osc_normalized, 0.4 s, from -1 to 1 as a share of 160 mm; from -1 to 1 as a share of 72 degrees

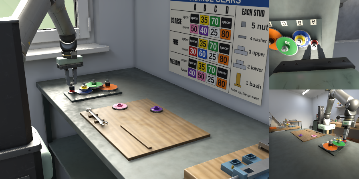R 526 -367 68, 0 0 -100, -3 100 0, 21. Base. Camera -875 54 506, 84 -45 -32, -48 -88 -1

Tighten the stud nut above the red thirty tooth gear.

[0.001, 0.000, 0.001, 0.007, -0.001, 0.642, 0.62, 0.000, 0.000, 0.000]
